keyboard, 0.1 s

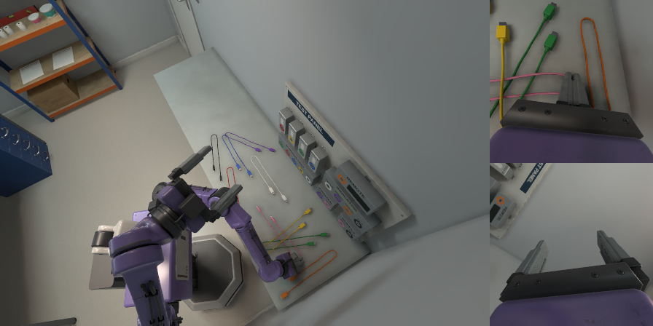R -103 449 211, 62 16 77, -50 -68 55, 94. L 110 1216 102, 67 71 24, 33 0 -94, 4. Base. Camera 1235, -10 89 45, 99 12 0

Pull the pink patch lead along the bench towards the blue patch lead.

L> d1 r4 s1 x3
